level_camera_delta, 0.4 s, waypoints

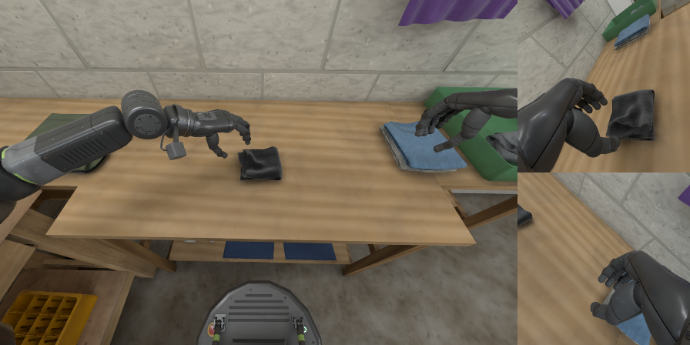R 384 300 309, -13 99 -4, -25 0 97, 35, tips 15 22 124, 21 72 125, 4 72 125, -12 72 121, -28 75 109. L -65 377 358, 29 95 14, -83 32 -47, 56, tips 15 -11 124, 21 -82 125, 4 -82 126, -13 -83 121, -28 -85 110. Base. Head 0 46. Camera 1268, 0 81 59, 100 0 0

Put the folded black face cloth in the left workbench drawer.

R500500500t500500500i500500500m500500500r500500500l500500500 L535500484494446509501t500500500i500500500m500500500r500500500l500500500 B500500500 E499500
